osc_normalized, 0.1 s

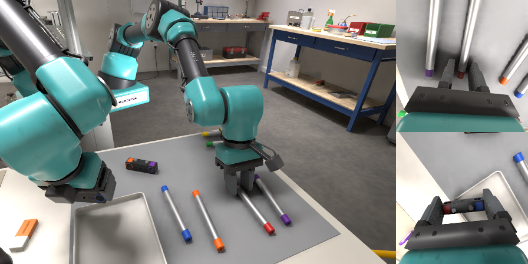R 696 -258 70, -32 32 -89, 72 70 0, 80. L 852 23 19, 19 -7 -98, -37 -93 0, 31. Camera 1088 -352 398, -62 61 -49, 69 72 4

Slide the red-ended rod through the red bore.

[0.000, 0.000, 0.000, 0.000, 0.000, 0.000, -0.49, 0.001, 0.001, -0.003, 0.000, 0.000, 0.000, 0.35]
